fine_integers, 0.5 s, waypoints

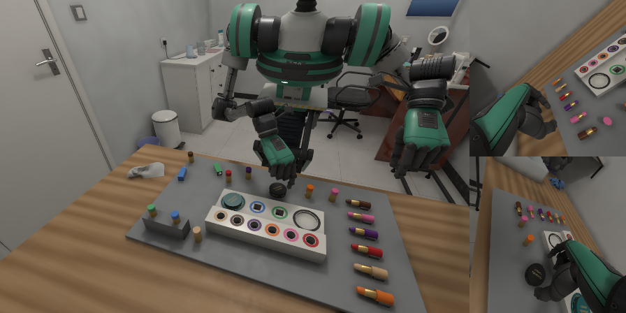R 414 23 854, 0 0 -100, 64 77 0, 46, tips 15 5 124, 15 88 126, 6 44 74, -10 40 66, -21 39 59. L 440 285 977, -1 0 -100, -100 -1 1, 15, tips 15 -26 124, 15 -68 126, 6 -44 75, -10 -40 66, -22 -39 60. Base. Camera 928 51 1292, -77 -26 -59, -32 95 0
41426,2340,85442,10723,29513,2,4619,1506,483,12425,1523,8847,12560,623,4356,7433,-993,4010,6616,-2117,3877,5943,43976,28491,97676,22247,-22088,-87,1483,1488,-2583,12427,1505,-6752,12558,650,-4379,7452,-980,-4023,6587,-2159,-3907,5960,0,0,0

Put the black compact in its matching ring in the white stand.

41544,2221,83032,10596,29566,-131,4638,1502,494,12427,1525,8867,12559,625,4358,7444,-1002,4012,6570,-2083,3877,5939,43967,28483,97675,22246,-22086,-82,1464,1530,-2618,12429,1559,-6745,12495,644,-4371,7484,-984,-4072,6576,-2132,-3974,5944,-5,9,3
